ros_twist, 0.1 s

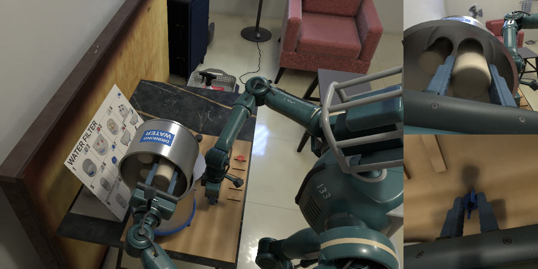R 417 -109 776, 0 1 -100, -1 100 1, 20. L 535 68 1087, -1 -100 0, -95 1 -33, 46. Base. Camera 333 682 1836, 12 -72 -69, -98 -20 3

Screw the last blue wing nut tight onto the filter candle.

right_twist: {linear: {x: 0.000, y: 0.000, z: 0.000}, angular: {x: 0.00, y: 0.00, z: 0.00}}
right_gripper: {position: 0.000}
left_twist: {linear: {x: -0.004, y: -0.129, z: -0.007}, angular: {x: 0.00, y: 0.00, z: 0.00}}
left_gripper: {position: 0.036}
cmd_vel: {linear: {x: 0.000, y: 0.000}, angular: {z: 0.00}}
